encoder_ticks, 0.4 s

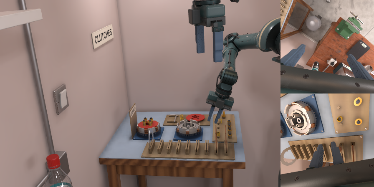R joints 42 80 -79 140 36 -75 3, 309 -309 109, 31 -14 -94, -87 36 -34, 21. L joints 139 22 -127 58 -45 103 -154, 516 213 538, 0 0 -100, 0 100 0, 110. Torso joints 500. Base. Camera 823 1022 724, -14 -94 -31, -98 18 -9
2530,2953,1155,3640,2456,1198,2079,21,3634,2294,597,2710,1538,3218,300,110,500,0,0,2048

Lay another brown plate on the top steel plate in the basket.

2669,2774,1190,3536,2796,1057,2029,21,3634,2295,597,2712,1538,3218,301,110,500,0,0,2048
